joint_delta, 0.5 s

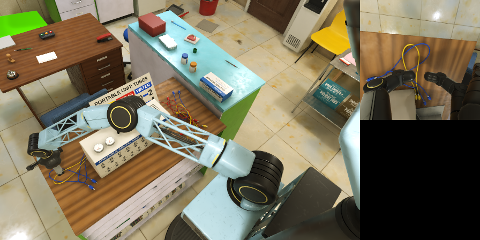R joints -17 82 34 54 -52 50 60, 839 457 108, 15 -2 -99, 99 -6 15, 19, tips 0 -22 158, 30 125 157, 0 20 160, -30 124 157. Torso joints 830. Base. Camera 78 449 1303, 36 -47 -80, -70 -71 9

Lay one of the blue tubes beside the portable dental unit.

R499536511456502513476501t500500500i500500500m500500500r500500500 B500500500
